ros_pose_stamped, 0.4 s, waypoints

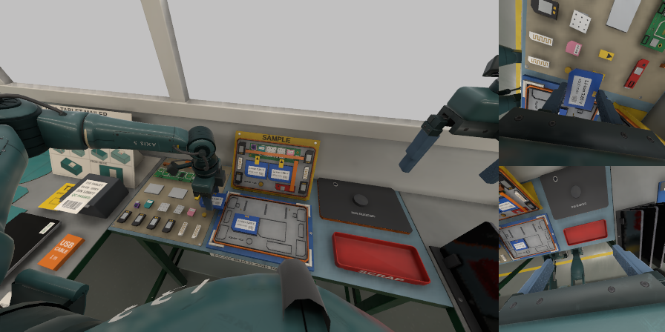R 386 -255 1059, 0 0 -100, 0 -100 0, 110. L 422 199 808, 0 1 -100, 100 7 0, 55. Base. Head 12 43. Camera 110 17 1267, 71 15 -69, 21 -98 0
right_pose: {position: {x: 0.3864, y: -0.2550, z: 1.0587}, orientation: {x: -1.000, y: 0.000, z: -0.001, w: 0.000}}
right_gripper: {position: 0.1100}
left_pose: {position: {x: 0.4217, y: 0.1993, z: 0.8080}, orientation: {x: -0.683, y: -0.730, z: -0.004, w: 0.005}}
left_gripper: {position: 0.0552}
base: {forward: 0.0000, left: 0.0000, turn_left: 0.000}
head: {pan: 0.209, tilt: 0.758}

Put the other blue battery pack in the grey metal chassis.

right_pose: {position: {x: 0.3864, y: -0.2553, z: 1.0584}, orientation: {x: -1.000, y: 0.000, z: 0.000, w: 0.000}}
left_pose: {position: {x: 0.3934, y: 0.0655, z: 0.8070}, orientation: {x: -0.701, y: -0.713, z: -0.003, w: 0.003}}
left_gripper: {position: 0.0503}
